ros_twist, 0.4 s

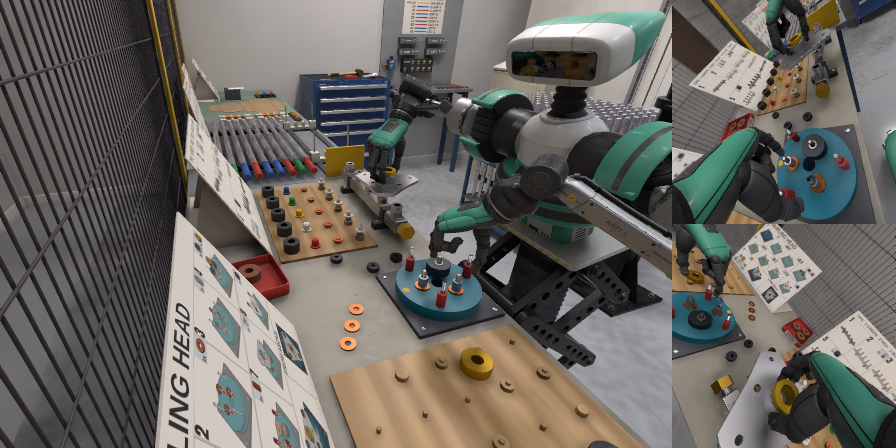R 406 -167 155, 0 1 -100, 90 44 0, 39, tips 15 19 124, 24 73 125, 6 74 125, -10 43 55, -22 42 51. L 417 145 106, 0 0 -100, -53 85 0, 42, tips 15 -7 124, 15 -86 125, 6 -43 74, -10 -41 66, -21 -39 60. Base. Camera 808 591 480, -29 -83 -48, -95 32 1

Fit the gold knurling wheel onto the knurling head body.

right_twist: {linear: {x: 0.000, y: 0.000, z: 0.000}, angular: {x: 0.00, y: 0.00, z: 0.00}}
right_gripper: {position: 0.024}
right_thumb: {thumb_x: 0.000, thumb_y: 0.000, thumb_z: 0.000}
right_index: {index_x: 0.000, index_y: 0.000, index_z: 0.000}
right_middle: {middle_x: 0.000, middle_y: 0.000, middle_z: 0.000}
right_ring: {ring_x: 0.000, ring_y: 0.000, ring_z: 0.000}
right_little: {little_x: 0.000, little_y: 0.000, little_z: 0.000}
left_twist: {linear: {x: 0.068, y: 0.225, z: -0.008}, angular: {x: 0.00, y: 0.01, z: 0.19}}
left_gripper: {position: 0.042}
left_thumb: {thumb_x: 0.000, thumb_y: 0.000, thumb_z: 0.000}
left_index: {index_x: 0.000, index_y: 0.000, index_z: 0.000}
left_middle: {middle_x: 0.000, middle_y: 0.000, middle_z: 0.000}
left_ring: {ring_x: 0.000, ring_y: 0.000, ring_z: 0.000}
left_little: {little_x: 0.000, little_y: 0.000, little_z: 0.000}
cmd_vel: {linear: {x: 0.000, y: 0.000}, angular: {z: 0.000}}
